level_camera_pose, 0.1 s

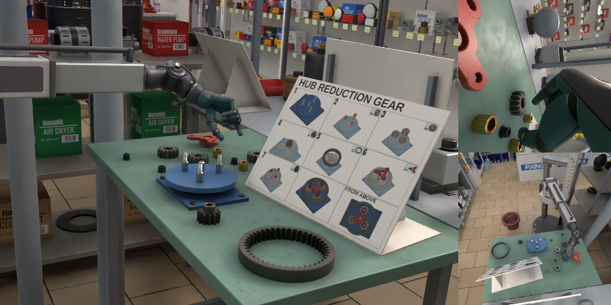R 23 407 1486, 38 75 -54, 89 -13 44, 23, tips 15 18 122, 16 76 123, 6 36 87, -9 32 78, -18 32 70. Base. Camera 480, 1 30 95, 100 -5 0
R506602621538575446589487544023t500500500i500500500m500500500r500500500l500500500 B500500500

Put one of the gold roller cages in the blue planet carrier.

R503602618533566432593492537023m500499499r499500500
